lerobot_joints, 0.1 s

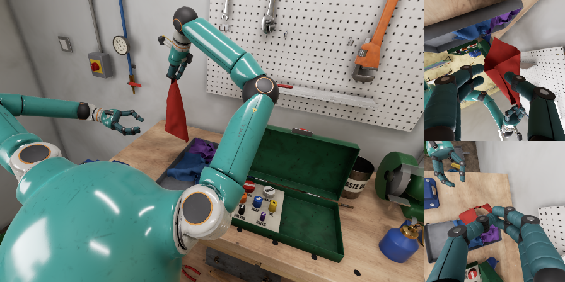R joints 142 47 -67 78 105 -86 76, 516 43 403, 41 37 -83, 91 -18 37, 0, tips 0 -4 142, 12 5 145, -12 4 145. L joints 115 102 -111 111 16 47 -47, 470 202 185, 22 -96 -18, 90 13 42, 33, tips 0 26 145, 12 -25 147, -12 -25 147. Torso joints 427. Base. Camera -239 -321 665, 81 22 -55, 29 -95 5
{"right_j1.pos": 142.1, "right_j2.pos": 46.6, "right_j3.pos": -67.5, "right_j4.pos": 78.0, "right_j5.pos": 105.5, "right_j6.pos": -85.6, "right_j7.pos": 76.3, "right_grip.pos": 0, "right_thumb_x.pos": 0.0, "right_thumb_y.pos": -3.7, "right_thumb_z.pos": 142.2, "right_index_x.pos": 11.5, "right_index_y.pos": 4.7, "right_index_z.pos": 144.7, "right_middle_x.pos": -11.5, "right_middle_y.pos": 4.2, "right_middle_z.pos": 145.1, "left_j1.pos": 115.5, "left_j2.pos": 101.6, "left_j3.pos": -110.9, "left_j4.pos": 111.4, "left_j5.pos": 16.0, "left_j6.pos": 47.5, "left_j7.pos": -46.7, "left_grip.pos": 26, "left_thumb_x.pos": 0.0, "left_thumb_y.pos": 25.5, "left_thumb_z.pos": 145.1, "left_index_x.pos": 11.5, "left_index_y.pos": -24.9, "left_index_z.pos": 147.1, "left_middle_x.pos": -11.5, "left_middle_y.pos": -25.1, "left_middle_z.pos": 147.0, "t1.pos": 426.9, "forward.pos": 0.0, "left.pos": 0.0, "turn_left.pos": 0.0}

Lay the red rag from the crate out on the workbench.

{"right_j1.pos": 142.8, "right_j2.pos": 46.1, "right_j3.pos": -67.8, "right_j4.pos": 76.4, "right_j5.pos": 105.9, "right_j6.pos": -86.4, "right_j7.pos": 82.5, "right_grip.pos": 0, "right_thumb_x.pos": 0.0, "right_thumb_y.pos": 9.3, "right_thumb_z.pos": 135.1, "right_index_x.pos": 11.5, "right_index_y.pos": -6.5, "right_index_z.pos": 138.8, "right_middle_x.pos": -11.5, "right_middle_y.pos": -7.8, "right_middle_z.pos": 138.5, "left_j1.pos": 112.5, "left_j2.pos": 100.8, "left_j3.pos": -109.9, "left_j4.pos": 111.4, "left_j5.pos": 21.7, "left_j6.pos": 47.8, "left_j7.pos": -55.3, "left_grip.pos": 26, "left_thumb_x.pos": 0.0, "left_thumb_y.pos": 25.9, "left_thumb_z.pos": 145.2, "left_index_x.pos": 11.5, "left_index_y.pos": -24.3, "left_index_z.pos": 146.7, "left_middle_x.pos": -11.5, "left_middle_y.pos": -24.4, "left_middle_z.pos": 146.8, "t1.pos": 426.9, "forward.pos": 0.0, "left.pos": 0.0, "turn_left.pos": 0.0}
